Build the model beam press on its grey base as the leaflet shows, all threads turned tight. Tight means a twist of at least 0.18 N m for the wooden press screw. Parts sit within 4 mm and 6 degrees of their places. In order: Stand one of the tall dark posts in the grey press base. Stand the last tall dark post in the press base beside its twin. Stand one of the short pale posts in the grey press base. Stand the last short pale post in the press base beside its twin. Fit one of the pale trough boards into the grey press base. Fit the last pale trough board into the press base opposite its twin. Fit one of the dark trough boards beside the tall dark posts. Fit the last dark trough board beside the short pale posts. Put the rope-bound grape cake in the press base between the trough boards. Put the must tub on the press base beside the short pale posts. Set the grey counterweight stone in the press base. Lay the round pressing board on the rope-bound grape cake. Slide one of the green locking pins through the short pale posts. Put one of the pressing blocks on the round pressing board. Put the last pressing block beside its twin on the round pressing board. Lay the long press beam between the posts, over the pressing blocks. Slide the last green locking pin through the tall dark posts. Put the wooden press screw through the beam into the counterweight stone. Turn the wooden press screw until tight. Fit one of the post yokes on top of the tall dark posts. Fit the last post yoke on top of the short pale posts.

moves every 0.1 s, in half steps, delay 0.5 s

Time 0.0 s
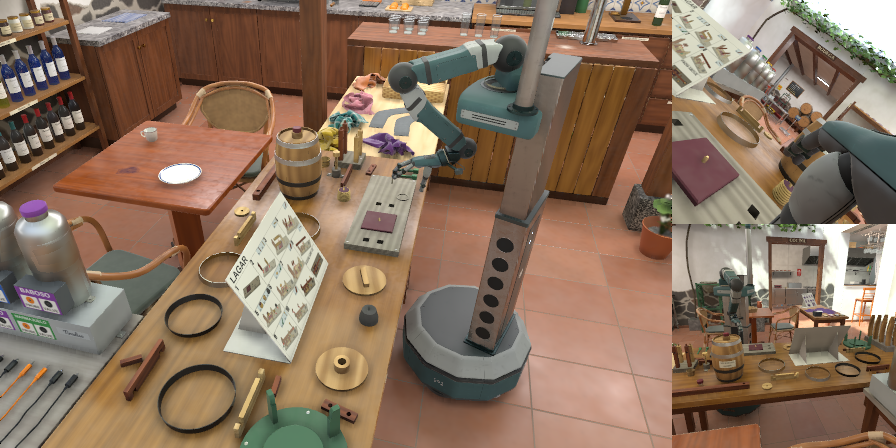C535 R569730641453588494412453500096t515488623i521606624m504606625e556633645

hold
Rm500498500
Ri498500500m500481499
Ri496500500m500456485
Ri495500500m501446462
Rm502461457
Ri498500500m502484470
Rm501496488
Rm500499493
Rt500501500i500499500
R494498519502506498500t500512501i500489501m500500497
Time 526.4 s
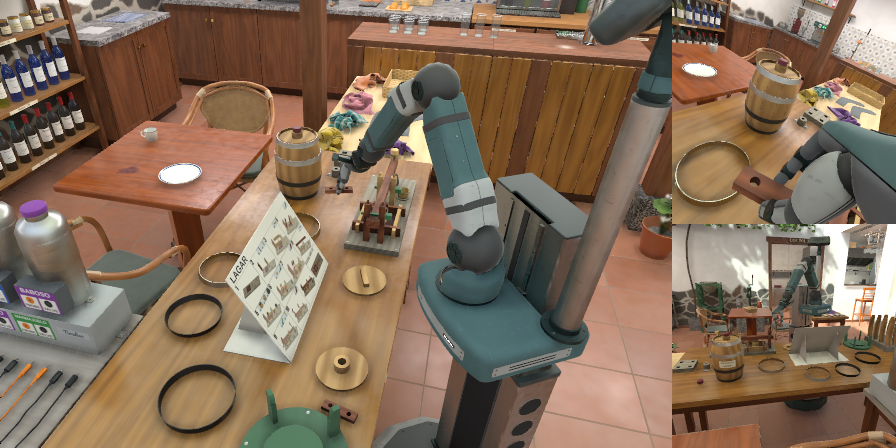C535 R505700582465594500498500600011t516527625i515561626m506545563e554590498

B530500507
B524501510
hold
hold
hold
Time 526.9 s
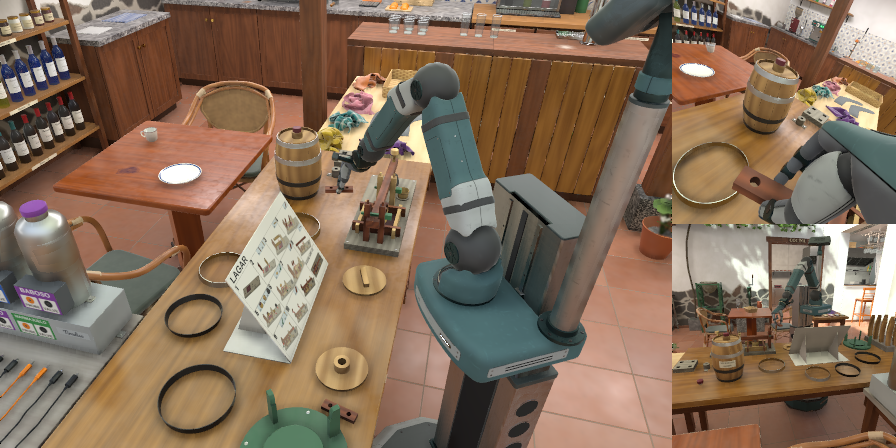C535 R502700582465594500500500600011t516527625i515561626m506545563e549590497

hold
hold
hold
hold
hold
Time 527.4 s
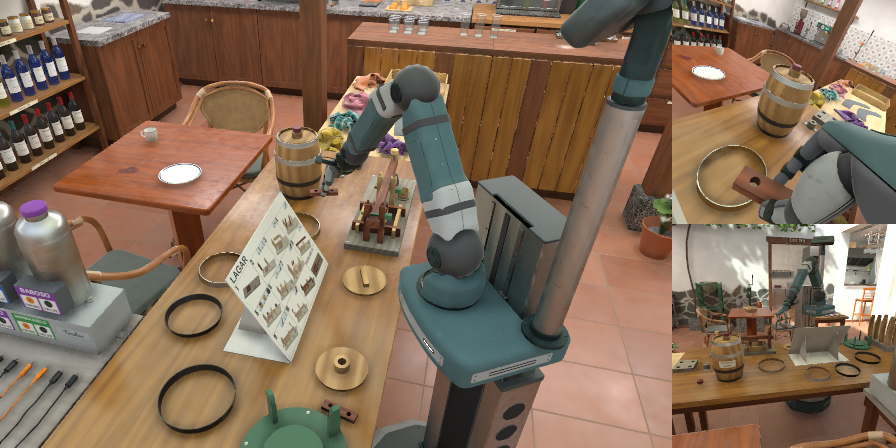C535 R494700579465594499498500600011t516527625i515561626m506545563e543590494

hold
R535504512500508500500 B500500500
R571510526500514500500
R591512531501518501500
R599514530501520501500
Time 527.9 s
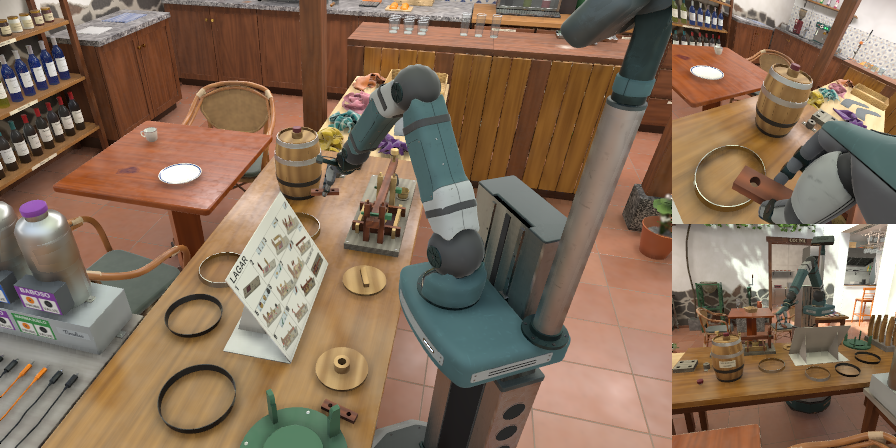C535 R494700579465594500498500600011t516527625i515561626m506545563e543590494

R603516526501522501500
R605516521500522500500t502513497i502488497
R594516518500518500500t501515496i502487496
R578520511501514499500t501512497i502488496
R556524507501510499500t501510498i502490497
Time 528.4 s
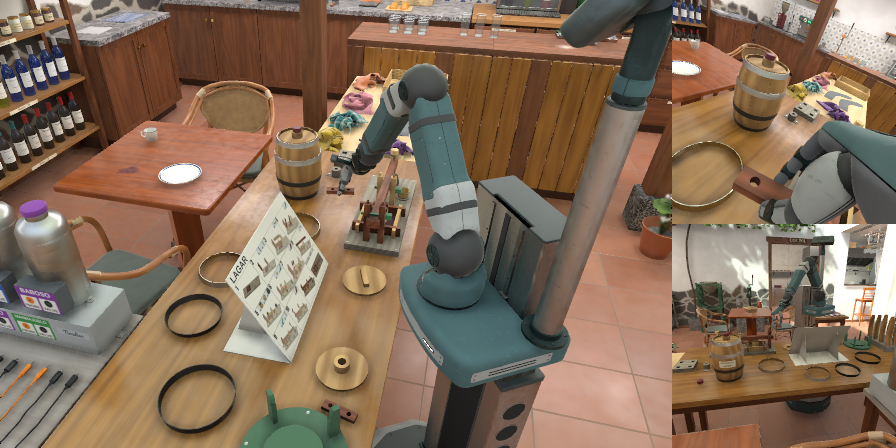C535 R511702585465594505511499599011t516527625i515561626m506545563e549590497

R534524504500506500500
R516516503i501490497
hold
hold
R501498499500500500500t501511497
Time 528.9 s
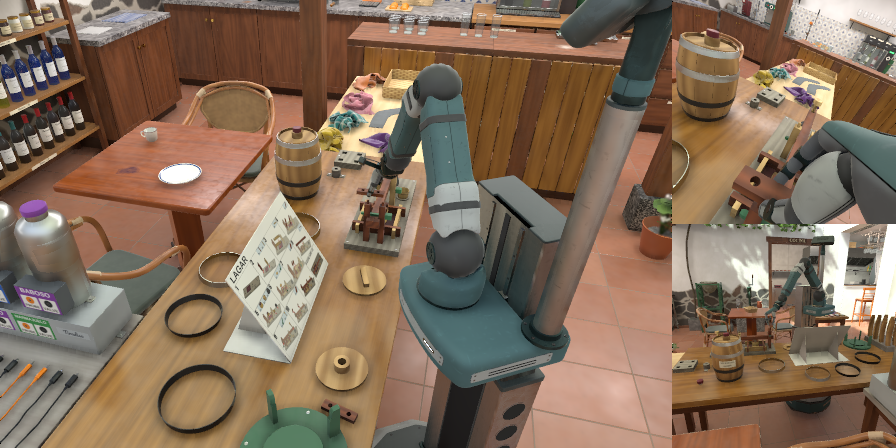C535 R533708589466593511526499596011t516528625i516561626m506545563e556591501

hold
R500500500503498497500
R500504500504494496500
R500510500
R499514501
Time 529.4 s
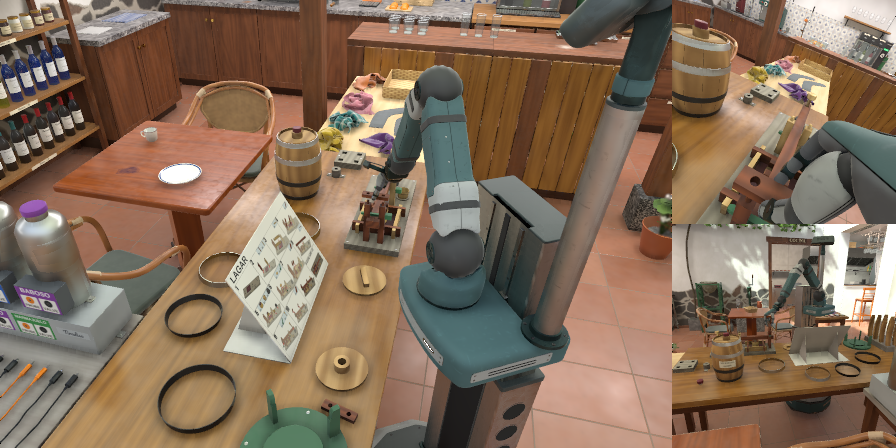C535 R535710589466593511527499596011t516527625i515561626m506545563e556592502

hold
hold
hold
R501500499
hold
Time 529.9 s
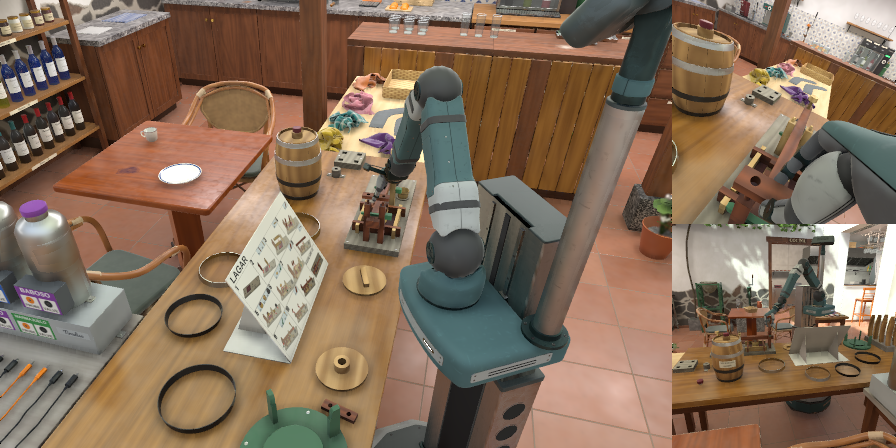C535 R535712590468594512525496597011t516528625i515562626m506545563e556593503

R500502500
R499506499
R499510499500502503500
R500512500
R500512500
R501510499
R500510500
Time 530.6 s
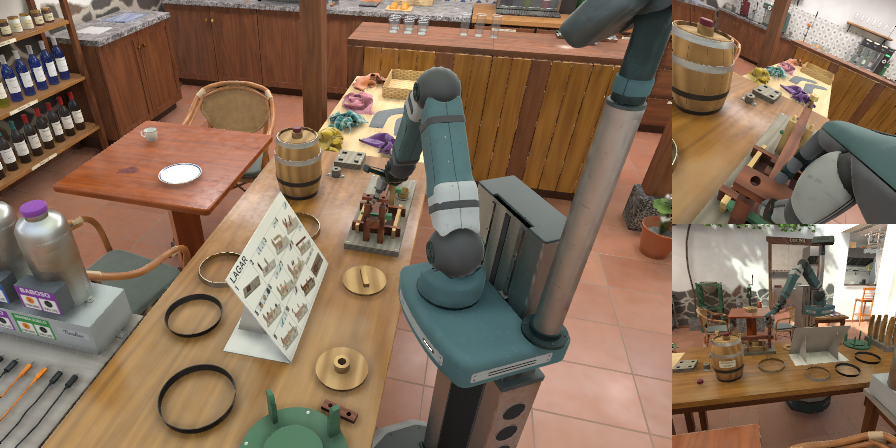C535 R535713590468594512525496597011t516528625i515562626m506545563e556594504

R500510500
R500508500
R500504500
hold
hold
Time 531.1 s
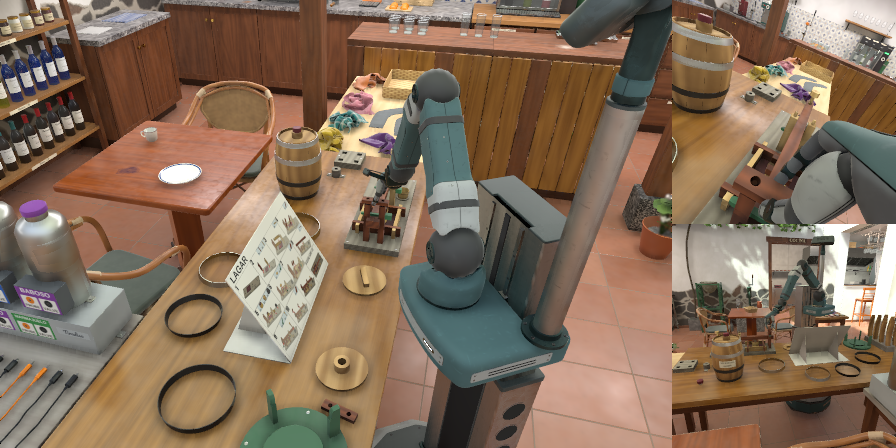C535 R535716589467594512526497596011t516528625i515562626m506545563e556595506

hold
Rt500510498i502489497
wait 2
R500502500t500507498i501493498
Rt500502500i500498500
Rt500499500i500502500
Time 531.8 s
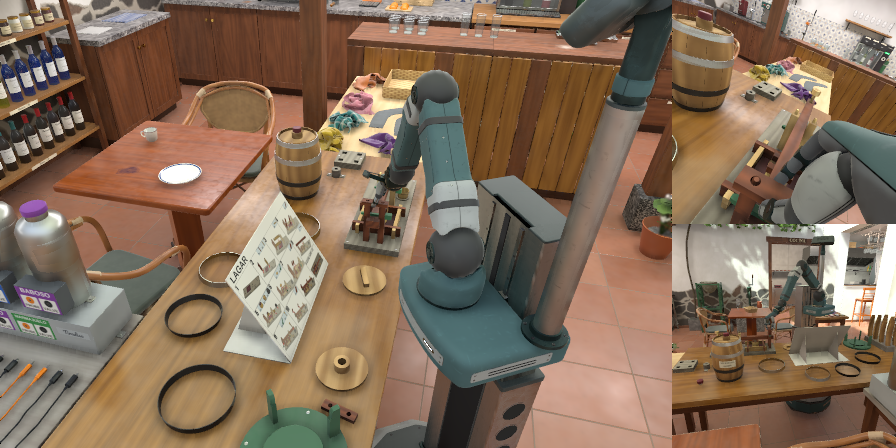C535 R535717589467594512526497596011t516528625i515562626m506545563e556596507

Rt500496500i499503500
Rt500494499i499508499m500500501
Rt500491500i500511499m500499505
Rt500497500i500508499m500499504
Ri500503500m500499507
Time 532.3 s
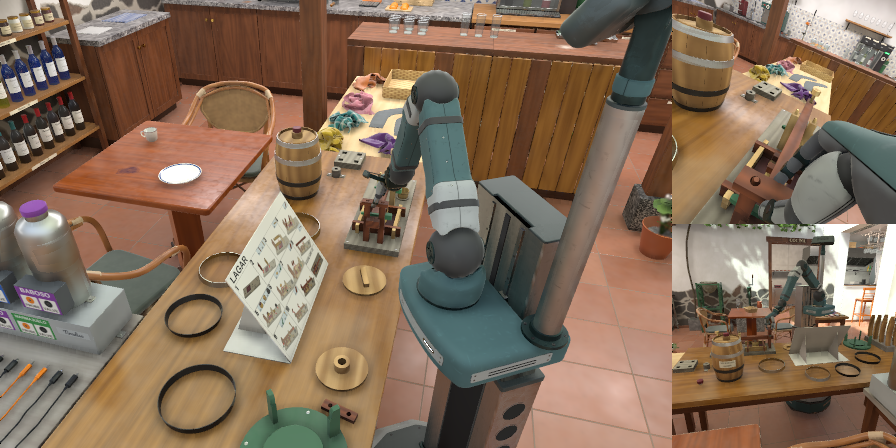C535 R535717589467594512526497596012t516526625i516563627m506545563e556596507

R500496500t500502500m500500506
R500486500i500499500m500500506
R500474497
R500464497
R500466500
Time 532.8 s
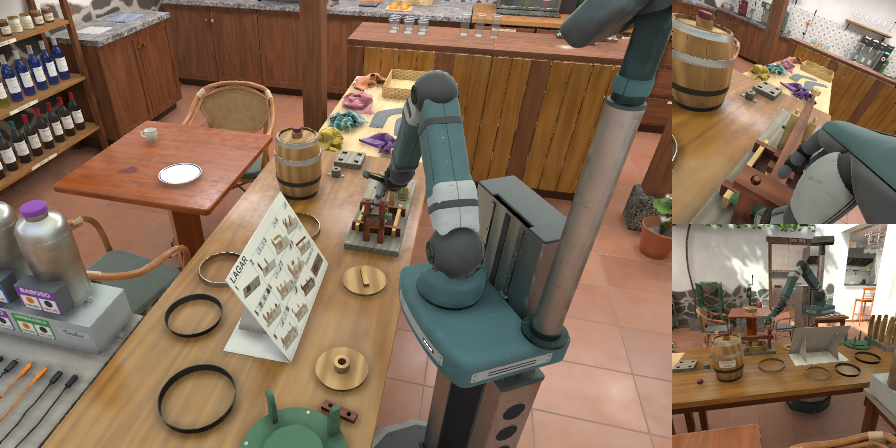C535 R535717589467594512526497596024t516520625i515573625m506543568e556596507

R500480500m500500501
hold
hold
hold
Rt499499500i500503501m500500502
